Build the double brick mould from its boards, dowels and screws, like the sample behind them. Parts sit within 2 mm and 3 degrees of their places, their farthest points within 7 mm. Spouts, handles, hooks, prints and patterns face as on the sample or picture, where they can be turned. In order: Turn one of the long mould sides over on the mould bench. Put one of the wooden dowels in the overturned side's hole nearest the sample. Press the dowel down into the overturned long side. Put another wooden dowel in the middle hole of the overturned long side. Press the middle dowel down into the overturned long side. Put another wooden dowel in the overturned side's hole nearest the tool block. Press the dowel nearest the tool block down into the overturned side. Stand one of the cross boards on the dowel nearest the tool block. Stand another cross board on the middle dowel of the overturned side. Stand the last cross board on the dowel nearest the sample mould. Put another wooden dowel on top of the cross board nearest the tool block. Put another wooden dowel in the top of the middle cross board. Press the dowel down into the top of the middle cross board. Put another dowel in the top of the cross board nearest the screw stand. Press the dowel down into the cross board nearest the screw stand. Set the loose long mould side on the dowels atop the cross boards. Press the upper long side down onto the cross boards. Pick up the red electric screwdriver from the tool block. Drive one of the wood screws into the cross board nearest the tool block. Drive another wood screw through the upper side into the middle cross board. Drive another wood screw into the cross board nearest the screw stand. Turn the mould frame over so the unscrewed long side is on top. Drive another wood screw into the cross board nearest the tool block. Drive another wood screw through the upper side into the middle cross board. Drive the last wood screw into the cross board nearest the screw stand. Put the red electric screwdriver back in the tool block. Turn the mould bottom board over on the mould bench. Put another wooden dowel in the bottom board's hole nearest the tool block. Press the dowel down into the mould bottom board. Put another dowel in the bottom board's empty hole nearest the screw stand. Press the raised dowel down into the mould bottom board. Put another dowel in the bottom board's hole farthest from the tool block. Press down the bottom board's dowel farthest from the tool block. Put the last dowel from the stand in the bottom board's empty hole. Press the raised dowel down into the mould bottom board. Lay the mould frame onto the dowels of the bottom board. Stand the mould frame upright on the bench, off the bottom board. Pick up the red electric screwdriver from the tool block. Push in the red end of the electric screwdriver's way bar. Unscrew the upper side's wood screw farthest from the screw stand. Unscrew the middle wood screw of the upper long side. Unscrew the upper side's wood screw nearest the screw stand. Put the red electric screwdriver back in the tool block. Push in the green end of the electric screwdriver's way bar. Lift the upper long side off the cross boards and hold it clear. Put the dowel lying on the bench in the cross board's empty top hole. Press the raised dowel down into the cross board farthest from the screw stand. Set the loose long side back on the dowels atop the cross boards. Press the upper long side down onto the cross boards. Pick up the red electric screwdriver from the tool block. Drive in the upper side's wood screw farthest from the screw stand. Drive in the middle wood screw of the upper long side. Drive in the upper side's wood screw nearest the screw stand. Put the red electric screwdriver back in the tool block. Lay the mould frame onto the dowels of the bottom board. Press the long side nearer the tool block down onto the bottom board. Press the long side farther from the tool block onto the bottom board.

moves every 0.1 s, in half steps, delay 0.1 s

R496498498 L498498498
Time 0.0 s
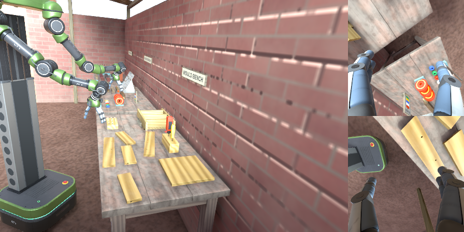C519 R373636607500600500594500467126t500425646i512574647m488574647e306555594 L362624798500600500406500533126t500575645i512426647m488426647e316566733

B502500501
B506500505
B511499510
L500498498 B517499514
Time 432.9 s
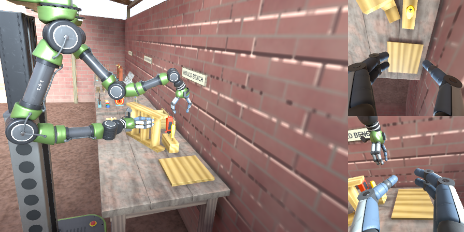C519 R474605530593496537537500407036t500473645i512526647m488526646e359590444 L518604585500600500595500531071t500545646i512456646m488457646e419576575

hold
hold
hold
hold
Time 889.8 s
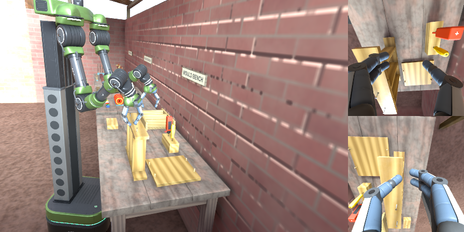C519 R450603517502600497409500458016t500483646i512516647m488516647e378594558 L467607614499600500599501515071t500545645i512456646m488457647e390590662

R406498469494524496500 L614536567498488496500
R406498469494524496500 L610540570498488496500
R406496469496522496500 L608542570498488496500
R406496471496522496500 L602548568498490496500
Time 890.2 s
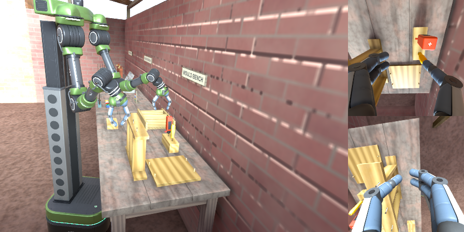C519 R434603511504600493404502471016t500483646i512516647m488516647e368597562 L488614625500600499598500522071t500545645i512456646m488456647e399587664

R406496471494522496500 L577562554500492496500
R412496471494522496500 L548570535500494498500
R437498480496516496500 L521556519
hold
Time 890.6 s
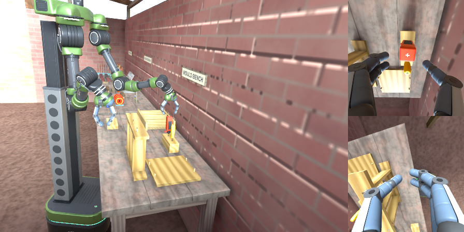C519 R418603505506599490401504484016t500483646i512516647m488516647e361598567 L501624634501600499596500527071t500545645i512456646m488456647e406584667

hold
hold
hold
hold
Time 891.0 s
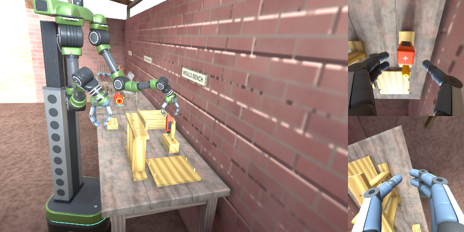C519 R416603504506599489401505486016t500483646i512516647m488516647e359599568 L501626634501600499596499527071t500545645i512456646m488456647e406584667

hold
hold
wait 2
L498520502t500495500i500505500m500505500
L498542502502498502500
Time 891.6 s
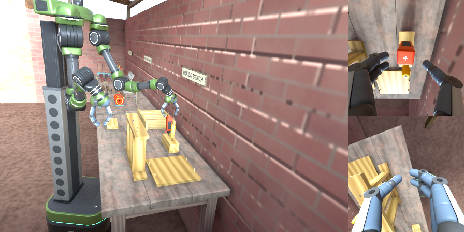C519 R416603504506599489401504486016t500483646i512516647m488516647e359599568 L501627634501600499596499527071t500545645i512456646m488456647e406584667

L498572504t500495500i500505500m500505500
R498498504 L498590502t500496500i500505500m500505500
L498596502t500491499i500507499m500507499
L498592502t500498500i500503500m500503500
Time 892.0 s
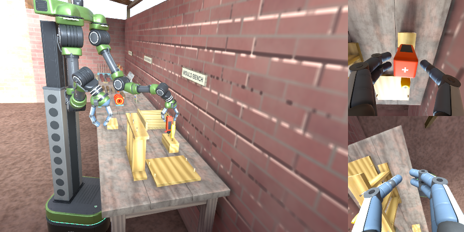C519 R416603505506599489401504486016t500483646i512516647m488516647e359599568 L501641634500600500596500528057t500537645i512463646m488463646e406584667

L498576502t500489498i500508499m500508499
L496560502t500502501i500499501m500499501
L498534502
hold
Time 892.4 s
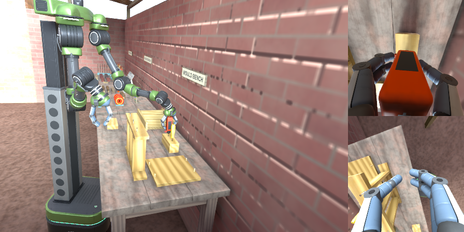C519 R416603505506599489401504486016t500483646i512516647m488516647e359599568 L501652634500600500596500528049t500533645i512467646m488467646e407583666

L498502502m500498500
hold
hold
Lt500495500i500505500m500505500
hold
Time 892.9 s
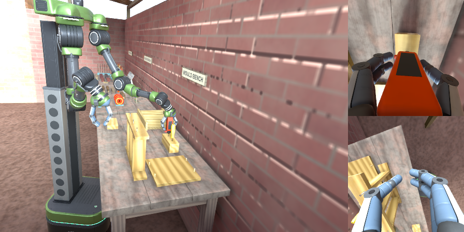C519 R416603505506599489401504486016t500483646i512516647m488516647e359599568 L501654634500600500596500528054t500536646i512465647m488465647e407583666

Lt500495500i500505500m500505500
Lt500494500i500505500m500505500
Lt500494500i500505500m500506500
Lt500499500i500506500
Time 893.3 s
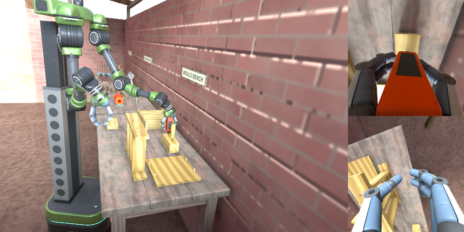C519 R416603505506599489401504486016t500483646i512516647m488516647e359599568 L501653634500600500596500528042t500530646i512471647m488471647e407583666

Li500506500m500506500
Lt500492498i500504499m500505499
Lt500478493i500513496m500514496
Lt500466486i500522492m500522492
Lt500464483i500526490m500526490
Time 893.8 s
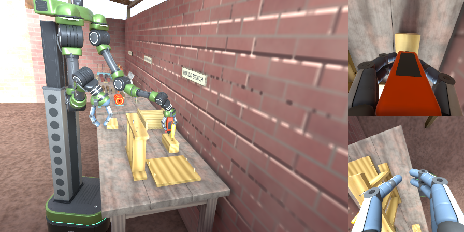C519 R416603505506599489401504486016t500483646i512516647m488516647e359599568 L501654634500600500596500528037t500528645i512474647m488475647e407583666

Li500527490m500527490
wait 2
L498476502
L498452502
L498418502
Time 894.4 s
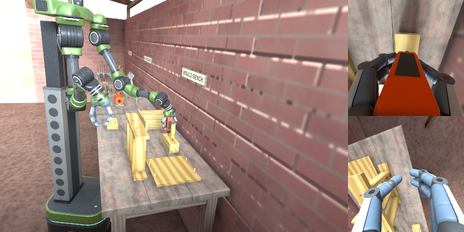C519 R416603505506599489401504486016t500483646i512516647m488516647e359599568 L501652634501600500596500528036t500527645i512475646m488475647e407584666

L494396500
L486378493500504502500
L473374484500508502500
L456378469500516502500
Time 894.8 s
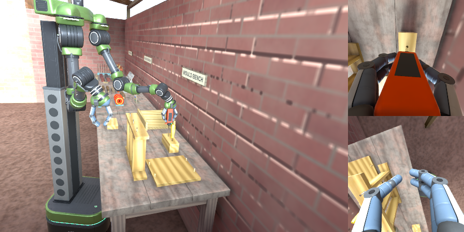C519 R416603505506599489401504486016t500483646i512516647m488516647e359599568 L500635634500600500596500527036t500527645i512475646m488475647e405585667

L443386453500522502500
L434392440500526502500
L434394430500528502500
L435400424500530502500
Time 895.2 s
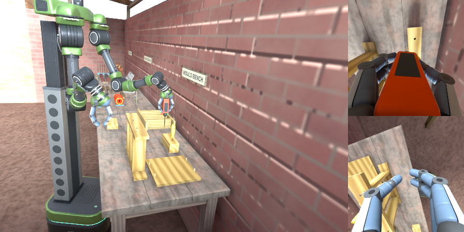C519 R416603505506599489401504486016t500483646i512516647m488516647e359599568 L490613624500600500599500512036t500527645i512475646m488475647e402585664

L437404418500530502500
L439408411500530502500
L440412407500530502500
L444418403500530502500
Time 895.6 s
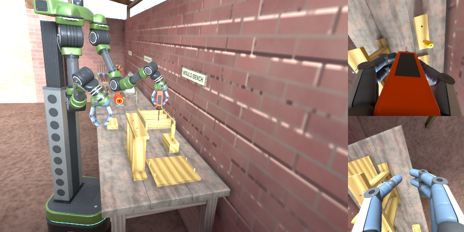C519 R416603505506599489401504486016t500483646i512516647m488516647e359599568 L480599610499600500600501496036t500527645i512475646m488475647e402584658

L446424399500530502500
L448428393500530500500
L449432389500530500500
L453438387500530500500
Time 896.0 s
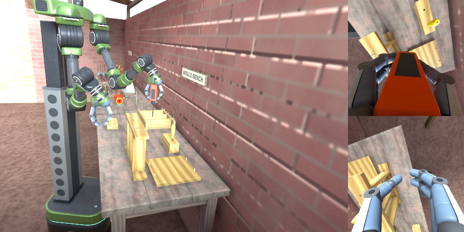C519 R416603505506599489401504486016t500483646i512516647m488516647e359599568 L471587592499600501598502478036t500527645i512475646m488475647e403578648

L455444382500530502500
L459448380498530500500
L461454378498530500500
L465458376498528500500
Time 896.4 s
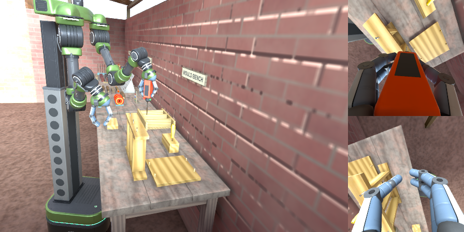C519 R416603505506599489401504486016t500483646i512516647m488516647e359599568 L464578571498600502592502461036t500527645i512475646m488475647e403569636

L466464372498528498500
L470468370498530498500
L472476371498530498500
L477482377498528498500
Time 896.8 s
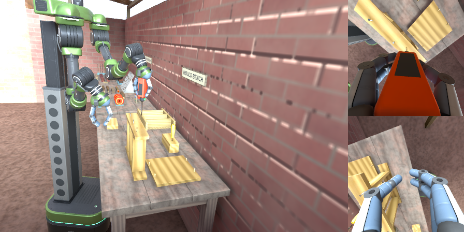C519 R416603505506599489401504486016t500483646i512516647m488516647e359599569 L459572548499600502584502445036t500527645i512475646m488475647e403557623

L482494391498524498500
L488518427498516498500
L494540464
L498538492
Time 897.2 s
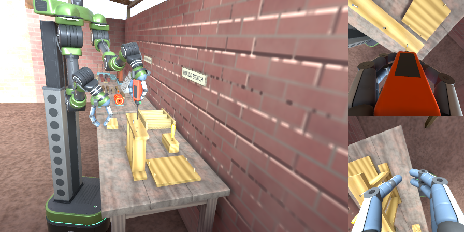C519 R416603504506599489401504486016t500483646i512516647m488516647e359599569 L456573530500600502576502435036t500527645i512475646m488475647e402542614

hold
hold
hold
hold
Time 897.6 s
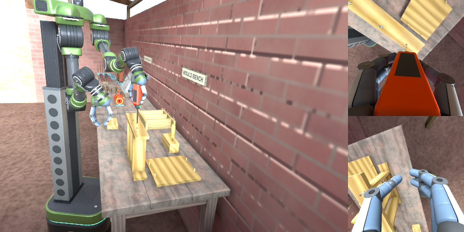C519 R416603505506599489401504486016t500483646i512516647m488516647e359599569 L456577530500600502575501434036t500527645i512475646m488475647e402543614

L496506502
L496514502
L496518504
L496514504
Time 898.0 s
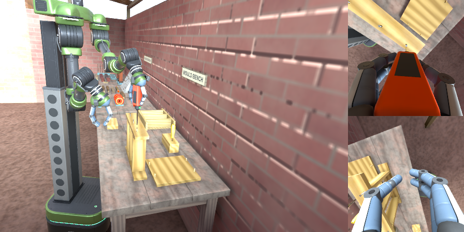C519 R416603505506599489401504486016t500483646i512516647m488516647e359599569 L456580530500600502575501434036t500527645i512475646m488475647e401544614

L496510504t500466485i500527489m500527489
L496508504
L496506502
L498504502
